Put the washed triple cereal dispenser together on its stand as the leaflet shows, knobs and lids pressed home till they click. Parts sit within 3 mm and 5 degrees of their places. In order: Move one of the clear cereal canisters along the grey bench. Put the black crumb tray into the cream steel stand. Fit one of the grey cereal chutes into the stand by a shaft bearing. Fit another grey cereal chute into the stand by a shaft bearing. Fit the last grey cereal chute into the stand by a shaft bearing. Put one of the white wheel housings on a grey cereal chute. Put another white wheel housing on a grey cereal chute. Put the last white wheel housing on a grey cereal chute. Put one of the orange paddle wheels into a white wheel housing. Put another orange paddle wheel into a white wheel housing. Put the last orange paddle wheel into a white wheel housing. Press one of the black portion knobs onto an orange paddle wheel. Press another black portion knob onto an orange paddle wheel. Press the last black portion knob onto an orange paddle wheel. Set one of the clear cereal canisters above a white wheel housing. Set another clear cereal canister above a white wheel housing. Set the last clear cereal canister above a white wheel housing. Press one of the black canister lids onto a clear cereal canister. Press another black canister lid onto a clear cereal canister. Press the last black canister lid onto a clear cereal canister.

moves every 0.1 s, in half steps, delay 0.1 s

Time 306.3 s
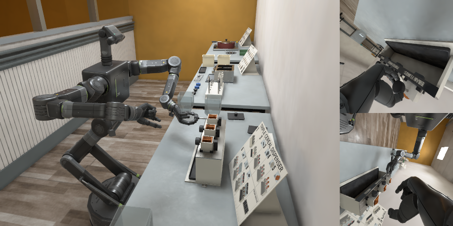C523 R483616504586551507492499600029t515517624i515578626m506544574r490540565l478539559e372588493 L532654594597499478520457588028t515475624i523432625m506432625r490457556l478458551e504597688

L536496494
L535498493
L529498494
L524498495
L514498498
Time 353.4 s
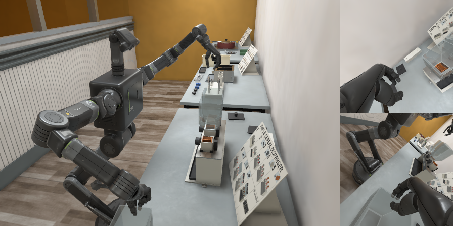C523 R464665427500600500518500598007t515535625i524557626m506558626r490540566l479539560e402584433 L560589638488599502405488527023t515473624i524434625m506434625r490460566l478461560e495583687

Rt499506500i500498499m500495500
Rt500503500i499498499
Rt502519492i497488496m500493496r500500499l500500499
Rt505536479i494479490m499484489r500500497l500500497
Rt508546467i492473485m498478484l501500497
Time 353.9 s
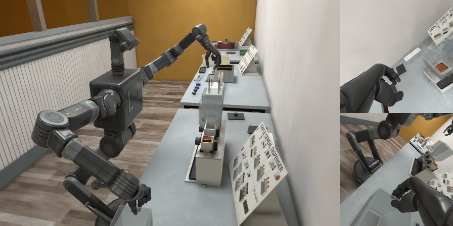C523 R464665427500600500518500598000t515540625i524553626m506554626r490540565l479539559e402584433 L560589638488599502405488527023t515473624i524434625m506434625r490460566l478461560e495583687

Rr500500497
R502496501t508546468m499478486r500500497l501501498
R502486501i492474486l500500498
R502474501r499500497l500500498
R503450500l500500498
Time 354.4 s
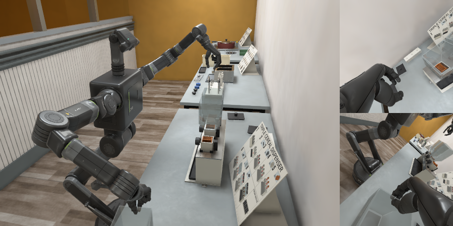C523 R464664427500600500518500598000t515541624i524552626m506553625r491540561l479540555e402584433 L560589638488599502405488527023t515473624i524434625m506434625r490460566l478461560e495583687

R511432498i492474485r500501497l500501498e495474506
R542432491
R575446486
R598466492499506502500i492475486m498479486r499501498l500501498 L502500501
R604474504499514502500
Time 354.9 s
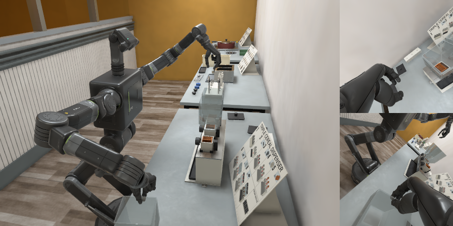C523 R474650425500600500518500598000t515540624i524551626m506552624r490541557l479540553e408597431 L560589638488599501405488527023t515473624i524434625m506434625r490460566l478461560e495583687

R601470528497524500500
R598460550496530502500r500502499
R589454565495536504500
R584454572496538502500
R580454574496538502500
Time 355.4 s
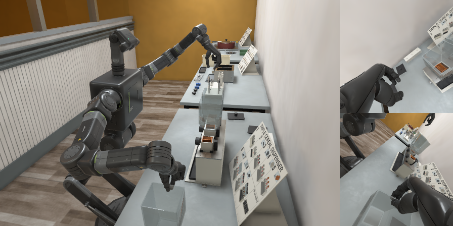C523 R496643433498600499538502593000t515540624i524551626m506552624r490543556l478541551e422615431 L560589638488599502405488527023t515473624i524434625m506434625r490460566l478461560e495583687

R576454576498538503500
R575452577499540502500
R573452576497540500500
R573452573496540502500
R573452573498540503500
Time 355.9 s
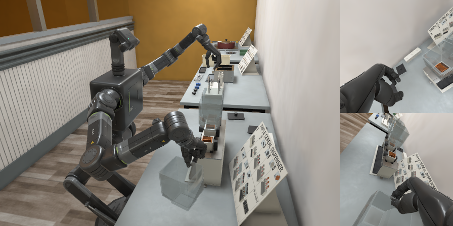C523 R516632452495600498567505574000t515540624i524551626m506552624r490543555l478541551e437618434 L560589638488599502405488527023t515473624i524434625m506434625r490460566l478461560e495583687

R571452575498540503500
R571454575499540502500
R569452575499540502500
R563452576498538503500
R556452579498540503500
